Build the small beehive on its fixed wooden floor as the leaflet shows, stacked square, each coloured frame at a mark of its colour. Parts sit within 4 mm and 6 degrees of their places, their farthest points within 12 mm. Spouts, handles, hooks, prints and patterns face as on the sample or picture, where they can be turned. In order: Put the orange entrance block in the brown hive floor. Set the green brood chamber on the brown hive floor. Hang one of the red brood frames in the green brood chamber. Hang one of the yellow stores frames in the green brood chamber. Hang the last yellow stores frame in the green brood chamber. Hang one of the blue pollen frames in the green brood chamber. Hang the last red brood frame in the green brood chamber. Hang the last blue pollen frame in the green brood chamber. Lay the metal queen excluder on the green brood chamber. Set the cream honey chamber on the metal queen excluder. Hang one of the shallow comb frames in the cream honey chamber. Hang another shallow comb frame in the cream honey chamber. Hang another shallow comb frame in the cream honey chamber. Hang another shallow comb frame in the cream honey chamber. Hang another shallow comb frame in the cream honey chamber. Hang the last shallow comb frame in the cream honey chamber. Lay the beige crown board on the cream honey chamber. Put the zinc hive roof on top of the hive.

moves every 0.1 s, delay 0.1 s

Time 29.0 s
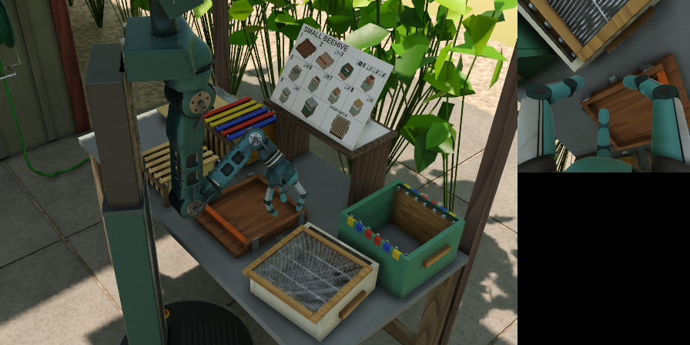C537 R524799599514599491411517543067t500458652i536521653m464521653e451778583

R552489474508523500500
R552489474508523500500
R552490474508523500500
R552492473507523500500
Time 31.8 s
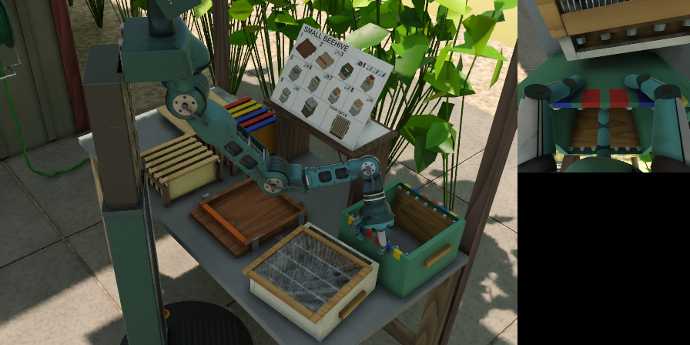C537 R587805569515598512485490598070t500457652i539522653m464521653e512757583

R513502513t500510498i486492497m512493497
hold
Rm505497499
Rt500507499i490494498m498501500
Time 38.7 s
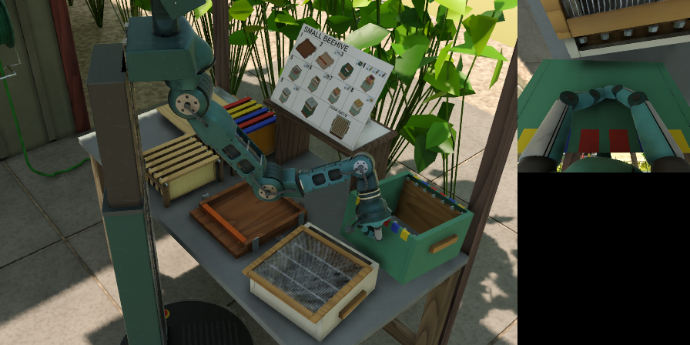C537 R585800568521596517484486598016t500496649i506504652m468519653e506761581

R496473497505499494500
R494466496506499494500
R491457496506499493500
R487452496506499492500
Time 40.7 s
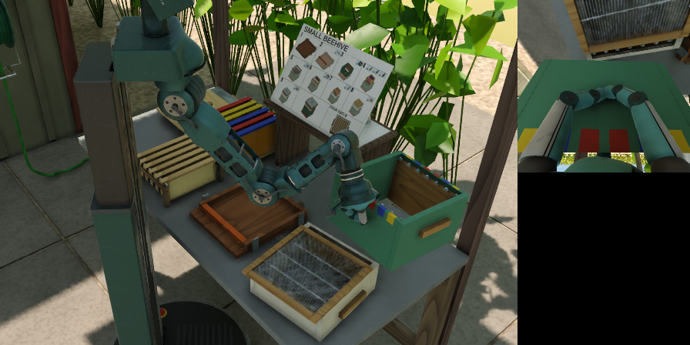C537 R568772552526595518488484598016t500496649i506504652m468519653e503758572

R497494499 B468503424
R497494499506500491500 B465504418
B463504413
B460505411
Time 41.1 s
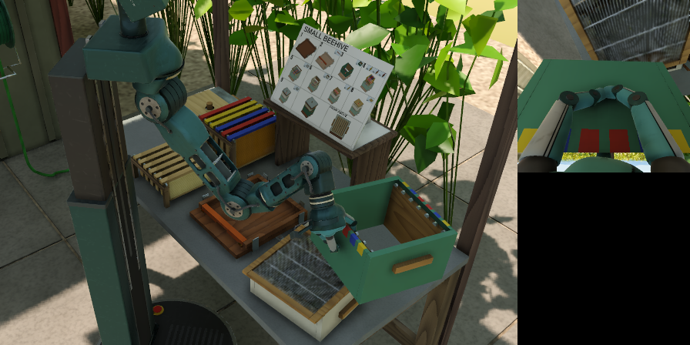C537 R546772526532594514508483598016t500496649i506504652m468519653e487758558

R496493501504501492500 B459505410
R497494501504501492500 B458505410
B458505412
R498494501503500492500 B458505413
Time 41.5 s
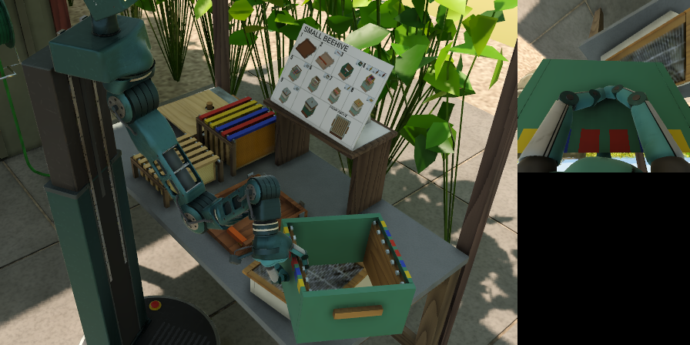C537 R512772499535593506533482593016t500496649i506504652m468519653e462759546

B460505416
B461505420
R499494502500499492500 B463505425
B465504433
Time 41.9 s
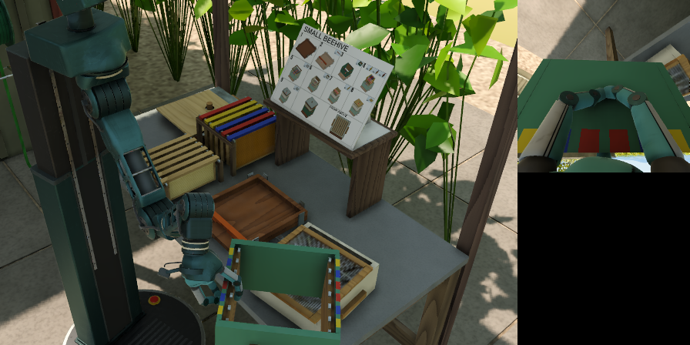C537 R472772483536593498554481582016t500496649i506504652m468519653e435758539

R500494503500499492500 B469504440
B472503447
B476503454
B480503463
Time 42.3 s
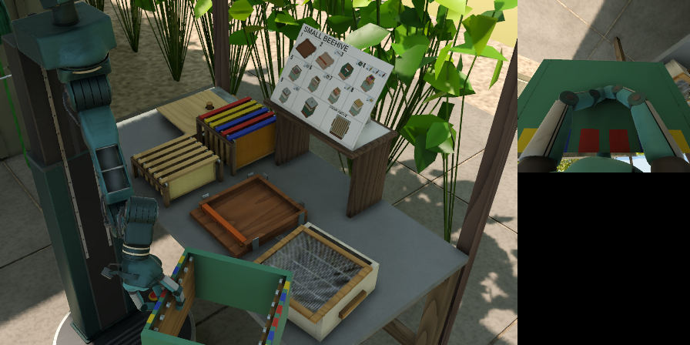C537 R441772478536593492567480571016t500496649i506504652m468519653e413758540

R500495501 B485502470
B489502480
B494502489
R501495502 B497502498
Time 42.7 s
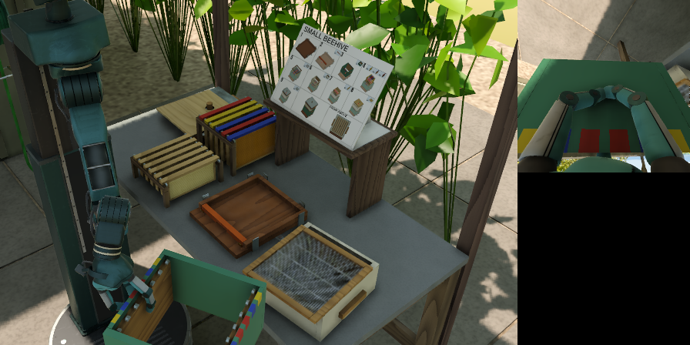C537 R427772478535593489573480565016t500496649i506504652m468519653e402758542

B494502508
R500495501 B487502519
R497494502496500493500 B478501534
R497492504495500492500 B471500551
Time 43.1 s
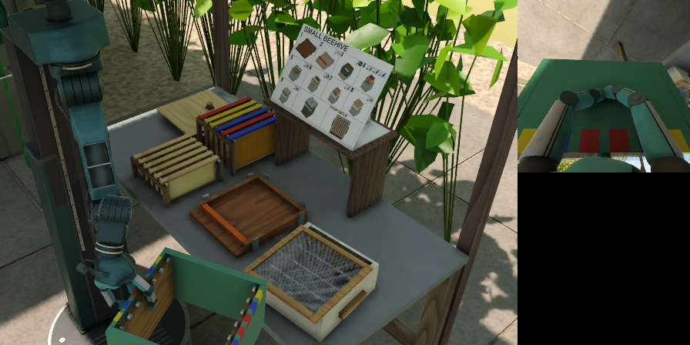C537 R428773481535593491572479567016t500496649i506504652m468519653e401758545

R498492506495499492500 B464499566
B458498577
R500494504 B453497584
R499494502497499493500 B449496589
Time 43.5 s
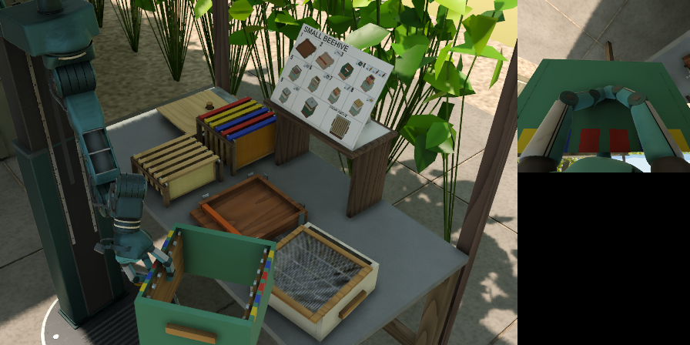C537 R437772504537593495560480577016t500496649i506504652m468519653e401759561

B446495592
R496493501497500492500 B444494594
R496493502497500492500 B444494593
B444494589
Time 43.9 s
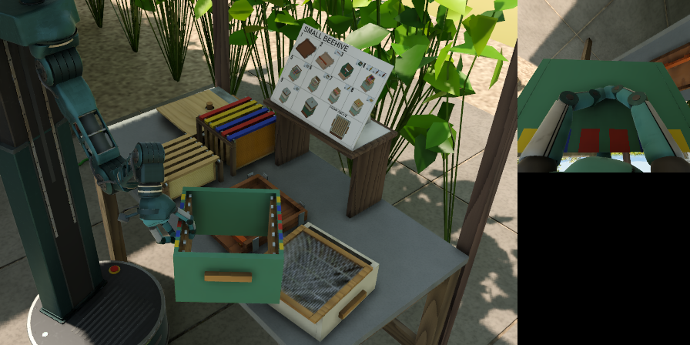C537 R446772540537593503540481590016t500496649i506504652m468519653e397759585

B446494584
B449494579
R497494498 B454495571
R498495498500500492500 B460496559
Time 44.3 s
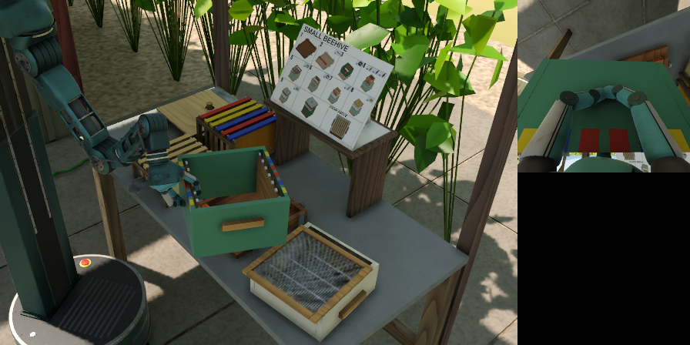C537 R446772576536593511517482597016t500496649i506504652m468519653e387759609

R498495497 B466496548
Rt500526480 B473497538
R499495498502501493500 B481497526
R499495498502501493500 B489498513
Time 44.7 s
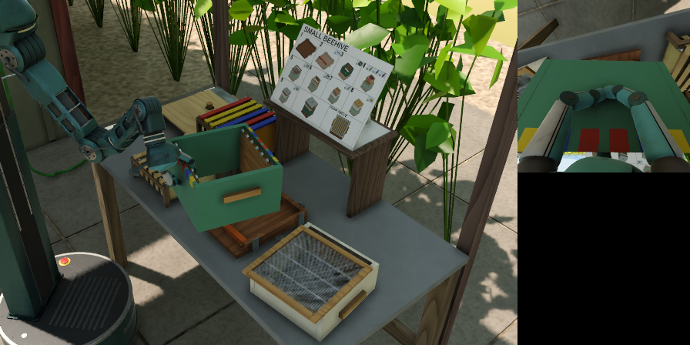C537 R441772596534593515503483599015t500497649i506504652m468519653e377759623

hold
hold
R499496498
R498495499504501493500
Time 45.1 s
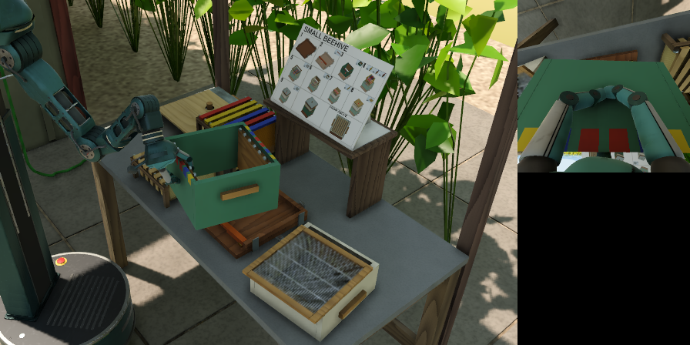C537 R440772597534593514503484599015t500497649i506504652m468519653e375759625

R497494501505500493500
R497493501505500493500
hold
R498494499504500493500
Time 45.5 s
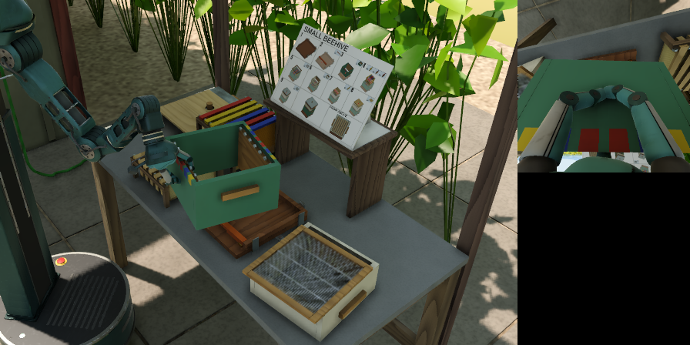C537 R440772597534593516503482598015t500497649i506504652m468519653e375759625

hold
R498494500
B500500500
R500496502
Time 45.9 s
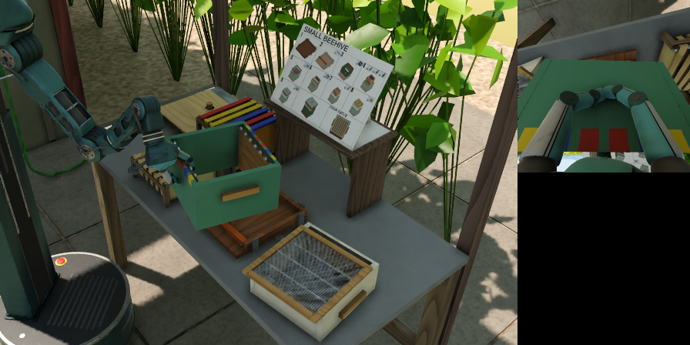C537 R440772597534593516503482598015t500497649i506504652m468519653e375759625

R504499503503498493500
R511505507503496492500
R518511510504495492500
R526517515504494492500
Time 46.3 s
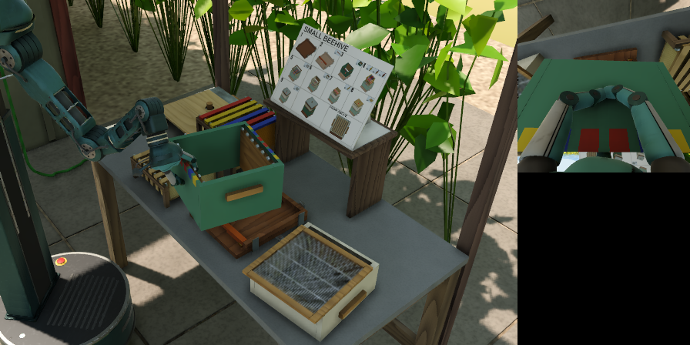C537 R444775599534593518499482598015t500497649i506504652m468519653e376759626

R532521517504492492500
R535523519503491491500
R535524519504491491500
R531521517504493492500
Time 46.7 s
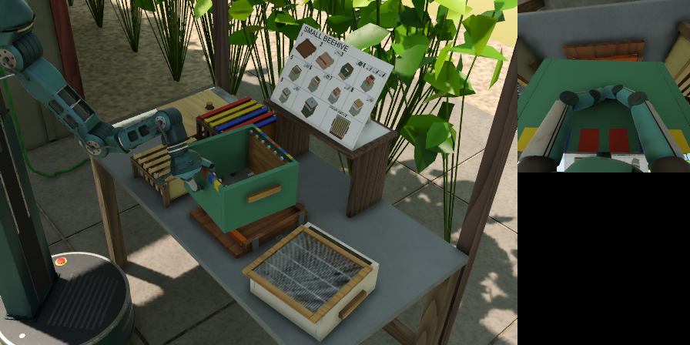C537 R457786606532592522488481597015t500497649i506504652m468519653e378758629

R526515514504494492500
R518508510504496492500
R511503506504497492500
R505498503
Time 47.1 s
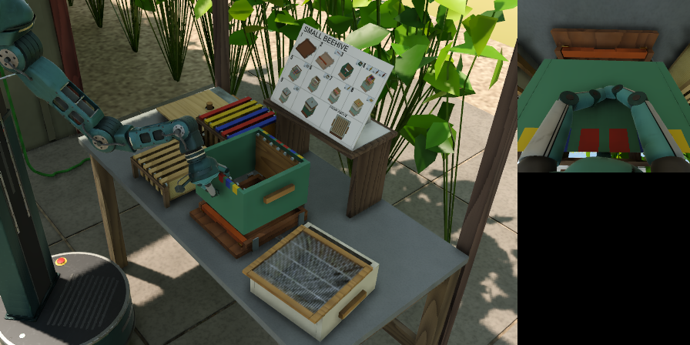C537 R468795612531592524480481596015t500497649i506504652m468519653e383754631

hold
hold
hold
hold
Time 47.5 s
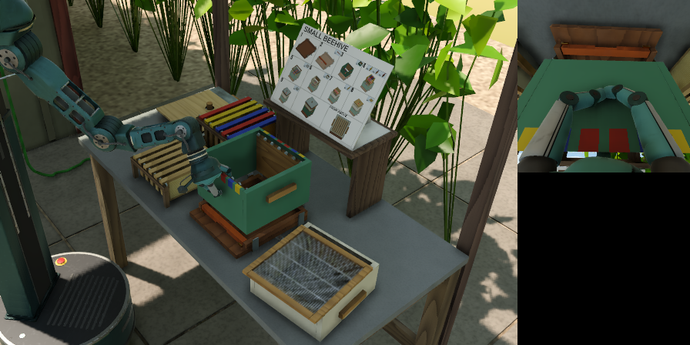C537 R469795612532592524479482596015t500497649i506504652m468519653e384754631

R498494499506500494500
R498495499
R499497499
R499501500
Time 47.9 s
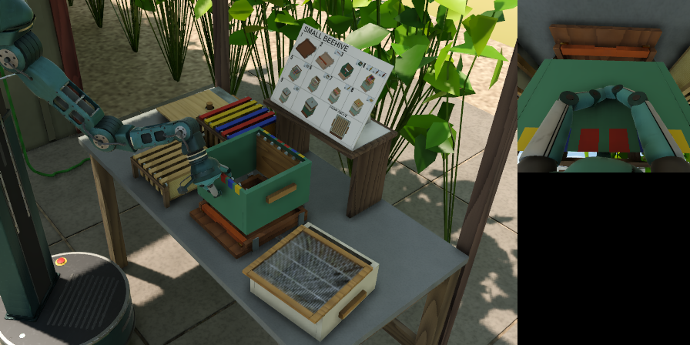C537 R469796612532592525479481596015t500497649i506504652m468519653e384754631

R498506500504500494500
R498511501
R498513500
R499511500
